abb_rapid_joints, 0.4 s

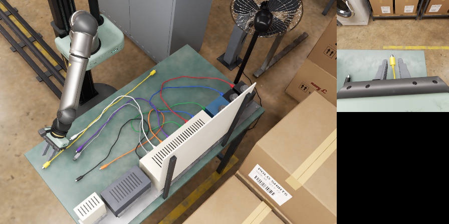R joints 21 43 -28 95 -35 19 78, 477 -511 969, 7 -66 -74, -99 -10 0, 26. Torso joints 541. Camera 1180 -584 2336, -33 39 -86, 68 73 7
MoveAbsJ [20.9,43.1,-28.2,94.7,-34.9,18.6,77.5], vmax, fine, tool0;
g_MoveTo 26.3;
Set_torso [541.5];

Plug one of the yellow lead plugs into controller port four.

MoveAbsJ [20.4,44.0,-29.1,94.0,-32.8,18.9,76.9], vmax, fine, tool0;
